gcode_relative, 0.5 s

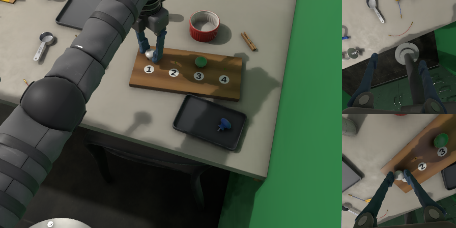R 722 -117 50, 0 0 -100, -19 -98 0, 30. L 414 110 198, 0 0 -100, -33 -94 0, 124. Camera 275 -446 710, 41 24 -88, 51 -86 0

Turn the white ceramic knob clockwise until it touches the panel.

T1 G91 G1 X-0.1 Y0.1 Z-0.3 A0.0 B0.0 C-4.1 S25.8
